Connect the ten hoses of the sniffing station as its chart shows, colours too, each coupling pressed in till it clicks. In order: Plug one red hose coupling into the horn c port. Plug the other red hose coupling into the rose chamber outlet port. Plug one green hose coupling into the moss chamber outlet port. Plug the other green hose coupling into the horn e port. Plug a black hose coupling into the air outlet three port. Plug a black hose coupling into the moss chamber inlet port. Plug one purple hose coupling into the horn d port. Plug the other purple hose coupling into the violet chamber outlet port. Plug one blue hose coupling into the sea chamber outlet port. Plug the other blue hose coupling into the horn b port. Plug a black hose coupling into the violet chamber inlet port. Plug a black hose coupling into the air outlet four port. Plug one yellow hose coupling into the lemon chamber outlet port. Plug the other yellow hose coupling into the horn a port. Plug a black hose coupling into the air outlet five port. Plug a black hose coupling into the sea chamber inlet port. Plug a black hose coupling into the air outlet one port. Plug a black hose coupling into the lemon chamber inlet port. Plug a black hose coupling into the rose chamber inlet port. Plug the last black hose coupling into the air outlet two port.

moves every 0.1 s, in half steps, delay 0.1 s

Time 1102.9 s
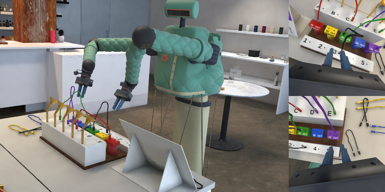C514 R403634755483593467412500547023e408558897 L465641720460575447421500561023e505521652

hold
R504496501502500500500
R502496498502500500500
R502496498
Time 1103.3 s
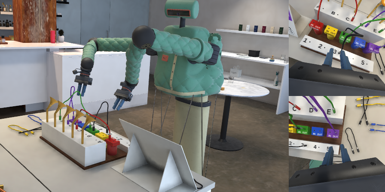C514 R403632755485595471412500547023e407558895 L465640720460575447421500561023e505521652

hold
hold
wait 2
R502498502
hold
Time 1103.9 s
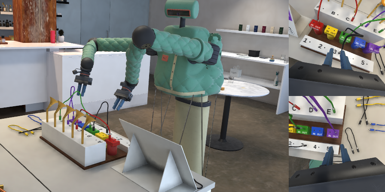C514 R403632755485595472412500547023e406558895 L465640720460575447421500561023e505521652

hold
R504496499
hold
B500498500
B498493500
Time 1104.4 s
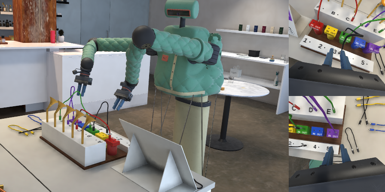C514 R403632755485595472412500547023e406558895 L465641720460575447421500561023e505521652

B496486500
B495479501
B493472501
B491466500
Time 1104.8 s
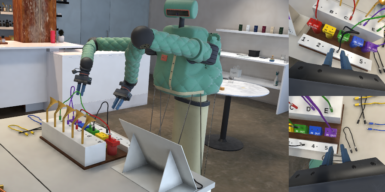C514 R401632759485595472412500547023e404558900 L463640724460575447421500561023e502521657

B490460500
B489456501
B488454501
B488452500
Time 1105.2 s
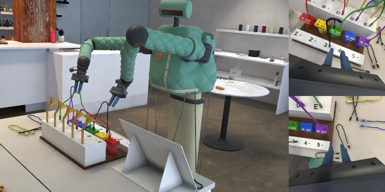C514 R393632774485595471411500546023e396558914 L455640739460575447421500561023e495521671

B488451500
B488452500
B489455500
B490459500
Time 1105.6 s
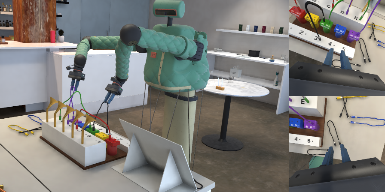C514 R383632791485595471411500546023e387558931 L446641756460575447421500561023e486521688

B491464500
B492470501
B494477501
R504496499 B496484500
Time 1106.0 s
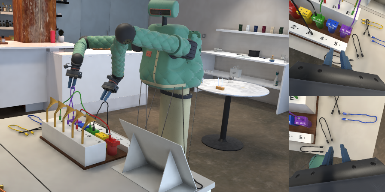C514 R376632805485595471411500546023e379558944 L438641770460575447420500561023e479521702

B498492499
hold
hold
hold
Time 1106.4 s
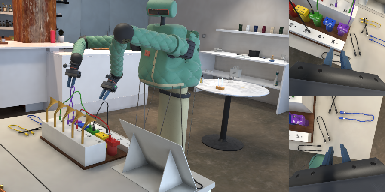C514 R374632809485595471411500546023e377558948 L436641774460575447420500561023e477521706

R502500502 L502500502
R501510504e498516498 L501510504e498518502
R501524504e499530496 L502524502e500530500
R502536500e497544494 L502536500e500542500
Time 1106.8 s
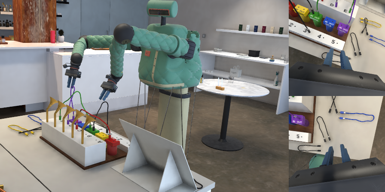C514 R374633809485595471411500546023e377558949 L436641774460575447421500561023e476522706

R502542498e497546494 L502542498e498548500
R504546499e497546492 L504548499e496552499
R504540501e497540494 L504542501e498546502
R504540501e497544494 L504540501e498546502
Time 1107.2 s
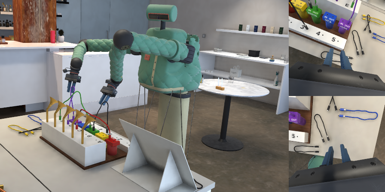C514 R374642809485595472411500546023e377567948 L436651774460575447420500561023e476531706

R504536501e497544495 L502536500e500544500
R502538500e497546494 L502538500e500546500
R502540498e497546494 L502540500e500548500
R502540498e497546494 L502540500e500548500
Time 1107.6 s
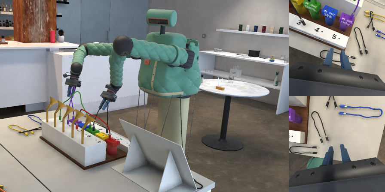C514 R374651809485595471411500546023e377575948 L436659774460575447420500561023e476540706

R502538498e497544495 L502538500e500544500
R504542501e499548496 L504544501e498550500
R504536501e499544496 L504538501e498544500
R504530501e497538495 L502530500e500538500
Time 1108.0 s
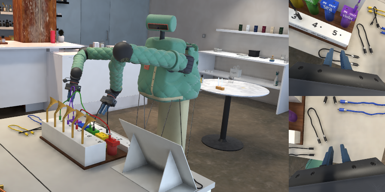C514 R374660809485595471411500546023e377584948 L436668774460575447420500561023e476549706

R502534500e497542494 L502534500e500542500
R502538500e497544495 L504540501e500546500
R502542500e497548494 L502544498e500550500
R502542500e497550495 L502544498e500550500
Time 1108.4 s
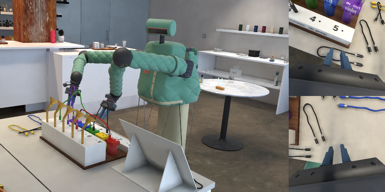C514 R374668809485595471411500546023e377592948 L437676774460575447420500561023e476557706

R502538500e499550496 L502540500e500546498
R502528500e499542496 L502528500e502538498
R504516501e497528495 L502514500e502524498
hold
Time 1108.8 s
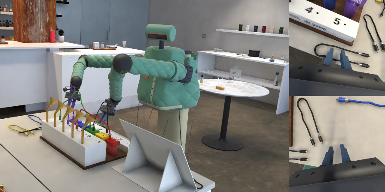C514 R374676809485595471411500546023e377601948 L436685774460575447420500561023e476565706

hold
R502496498
hold
hold
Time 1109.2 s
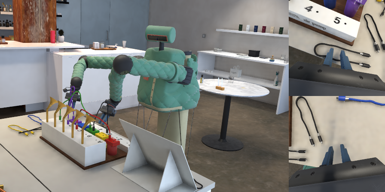C514 R374677809485595471411500546023e377603948 L436685774460575447420500561023e477566706

R500496498498502498500
R499496496499506496509
R493494493497512492500 L504498501
R489492488495518489500
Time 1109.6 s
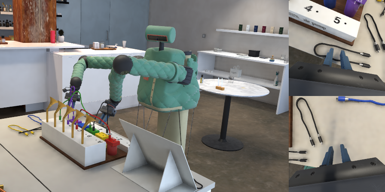C514 R374677808486595471412502548023e377603948 L436685774460575447420500561023e477566706

R486490484492522485500
R484488482493524481500
R481488479493528479500
R481488477493530479500
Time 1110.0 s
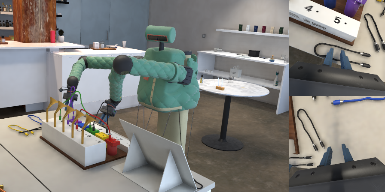C514 R370675805492595469421513560032e377603947 L436685774460575447420500561023e477566706

R479488477493530477500
R479486479493530475500
R479486479493530475500
R479486479495530477500
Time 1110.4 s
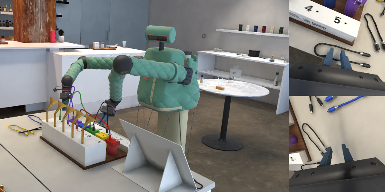C514 R366673801501594465439528574032e375604945 L436685774460575447420500561023e477566706

R479486479495530477500
R481486477495528475500
R481486477497528475500
R481486479499526478500e488504472
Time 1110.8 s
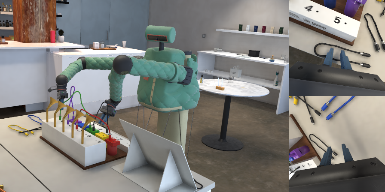C514 R361671796509592461462539584032e374605942 L436685774460575447420500561023e477566706

R478486481499528476500e488500472
R479486479500528474500
R481488479502528474500
R481486479502528474500
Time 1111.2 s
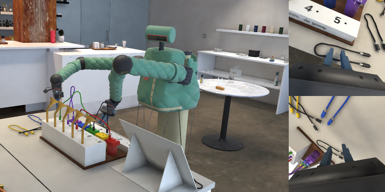C514 R356669792518589458487544589032e372604938 L436685774460575447420500561023e477566706

R479486479502528474500
R479486479502526474500
R481486479504526474500
R481486479504526474500
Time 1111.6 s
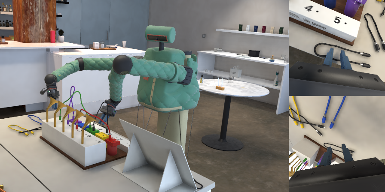C514 R351667788526586455513543589032e370606934 L436685774460575447420500561023e477566706

R481486479506524475500
R481486479506524473500
R479484479506526471500
R479486479508526471500
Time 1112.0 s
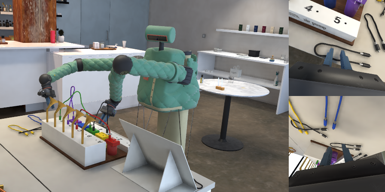C514 R347665783534582453536535587032e369607929 L436685774460575447420500561023e477566706

R481486479508524473500
R483490479508524473500
R486496486510524473500
R491506489510522473500
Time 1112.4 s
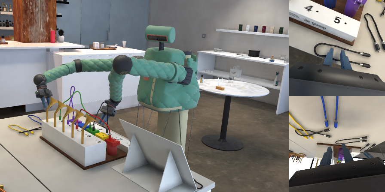C514 R342663779541577451557521580032e367608924 L436685774460575447420500561023e477566706

R497520494507518477500e494514473
R499532496507516481500
R500536498506512487500
R504540499503508490500
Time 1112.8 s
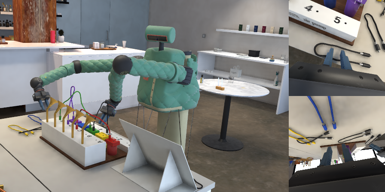C514 R340667778547572449569505572032e366610920 L436685774460575447420500561023e477566706

R504532501
R504524501500502498500
hold
hold
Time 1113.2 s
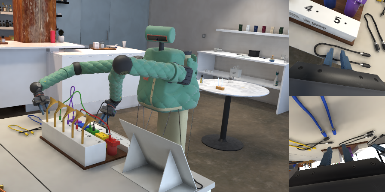C514 R340674778549571449572500569032e366613919 L436685774460575447420500561023e477566706

R502496500
hold
L502498500
hold
R504500499
R504508499
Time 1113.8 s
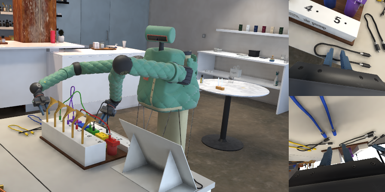C514 R340675778549571449572500569032e366613919 L436685774460575447420500561023e477566706

R506522497
R507536495502502500500
R507544493
R507542495
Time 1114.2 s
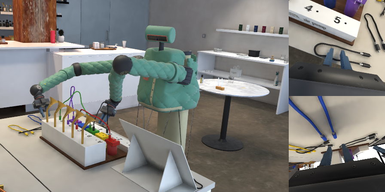C514 R341680777549571449573500569032e367615918 L436685774460575447420500561023e477566706

R506536497
R504528499e499512482
R502520498e499510482
R502508498
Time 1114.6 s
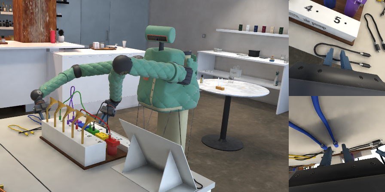C514 R342689776549571449573499568032e367618916 L436685774460575447420500561023e477566706

R504506501
hold
R502498500500502500468
hold
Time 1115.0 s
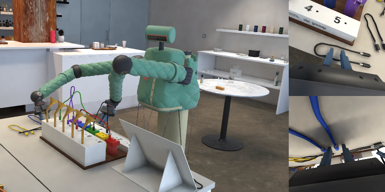C514 R342691776549571449573500568032e367619916 L436686774460575447420500561023e476566706

hold
hold
hold
hold
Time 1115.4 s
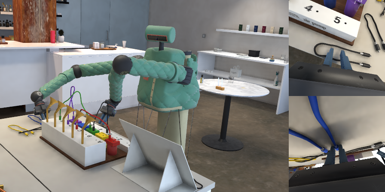C514 R342691776548571448573500568012e367619916 L436685774460575447420500561023e476566706

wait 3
R502490500 L502494498
R502484500 L503490496500502500500
R502472500500498502500 L503484494500504500500
R504464501499498504500 L501480492500506500527
R502452500497496506500 L502472488500506500500
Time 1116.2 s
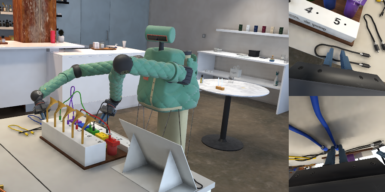C514 R342688776548571449573500568012e367618917 L436684773459575448421500562023e478565705

R502442500495494509500 L502466484502508500500
R502428500494490513500 L501458482502510498500
R502418498493486519500 L501452480502512498500
R500408500491482523500e496468501 L499446476500514498500
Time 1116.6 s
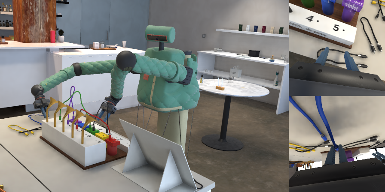C514 R342677776546572448570506571012e367614919 L436678770457576451425500566050e483558702

R500400500488478527500 L500442474500516498500
R500400500488476531500 L500440474502516498500
R500402500489474535500 L500438472502516500500
R500398500489470539500 L500438472500516500500e564446477
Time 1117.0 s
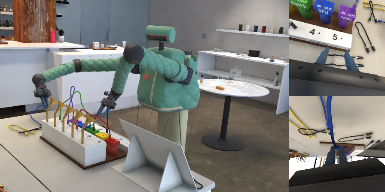C514 R341659776539576449556524579012e366606922 L436667765453577456433501574050e494546696

R500398500489468539500 L502440474500516500500e561448482
R500394500488466541500 L500442474500516500500
R500396500488466541500e495464491 L500444474502514500500
R506398499490466541500 L502444474502514498500
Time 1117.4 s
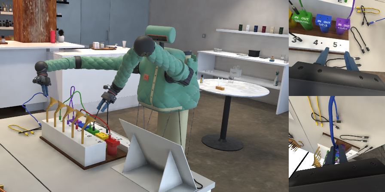C514 R340638776528582450528543586012e366600924 L435655759448577462442501581050e508535692

R510398497492466541500 L502438472500516500500
R521406497496464540500 L502438474500516500500e567460485
R527410496496464542500 L500438474500516500500e566462487
R537414495498464542500 L500438474500516500500e568466489
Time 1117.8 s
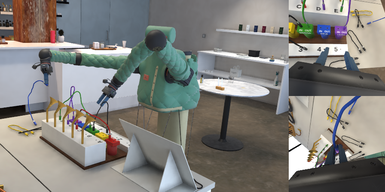C514 R342618776516585451492551586012e366592923 L435643754445577469451500587050e524526688

R545418494498464540500 L500442474500516502500e568472489
R558420492500462540500 L500444474500516502500
R566424491502462541500 L501448476500514500500
R572430490505462539500 L503454480500512500500
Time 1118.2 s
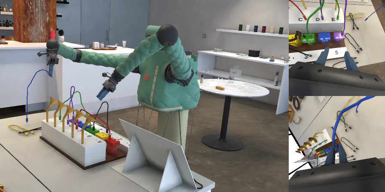C514 R350602775504588452456545578012e366586922 L434631748441577475461500592050e539518686

R578434491507462539500 L502460484500510502500
R580436489509462540500 L502470486500508502500
R581436487509462538500 L501476490500506500500
R577442484509464536500e494458453 L501482492
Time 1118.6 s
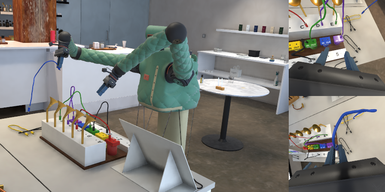C514 R366588772491589455426525563012e365579917 L434624745439576479468500595050e549515685

R573448482511464534500 L501488496500502500500
R572454476513464536500
R573460468513464534500 L504496501
R570466463514466532500
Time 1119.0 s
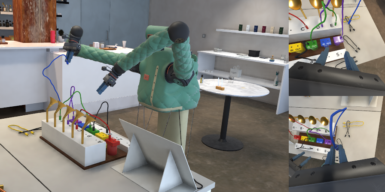C514 R380578769480589458409499542012e364570907 L434621744439577481470500595050e551514685

R564470464514470530500
R553478467513474526500
R545484468509478521500e502472444
R536490471508482517500
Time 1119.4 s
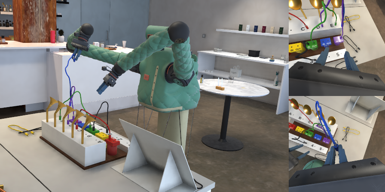C514 R393573761470587461405476520012e364562893 L434621744439577481470500595050e551514686

R530494474506486515500
R521498481505490509500
R514498486503494506500
hold
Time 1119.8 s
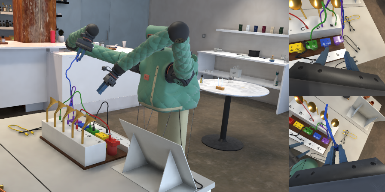C514 R398572756465586462407466509012e364558885 L434621744439577481470500595050e551514686

R506496499500498502500
hold
L502496500
hold
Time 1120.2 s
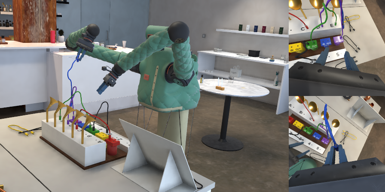C514 R399572755464585462407464507012e364557884 L434621744439577481470500595050e551514686

hold
hold
hold
hold
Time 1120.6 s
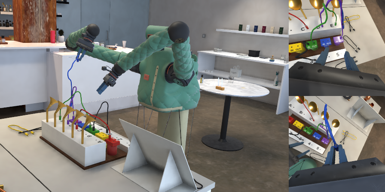C514 R399572755464585462407464507012e364557884 L434621744439577481470500595050e551514686

hold
hold
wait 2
R501494504 L501496504
R499490508 L499492508e489498505
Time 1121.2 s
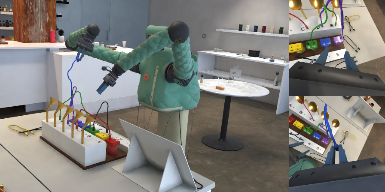C514 R399572755464585462407464507012e364557884 L434621744439577481470500595050e551514686

R498484514 L496484516e484492510
R495478522 L493478521e482488514
R490470529 L492472529e477484517
R487466537 L489468535e475480523
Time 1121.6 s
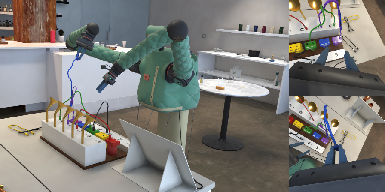C514 R398569758464585462407464507012e365557887 L433619746439577481470500595050e550511688

R487464539 L487462539e474478525
R486462540 L484462540e474480527
R487462539 L486464540e474480527
R487462535 L487464537e476482525
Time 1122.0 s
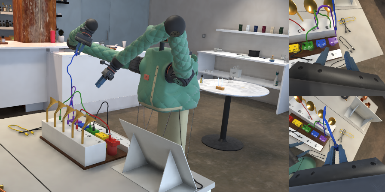C514 R394563765464585462407464507012e365556895 L430612754439577481470500595050e546506694

R490468529 L490468531e479486519
R493476523 L493474523e482492514
R496482516 L496482516e485496508
R499486510 L497488510e485500504
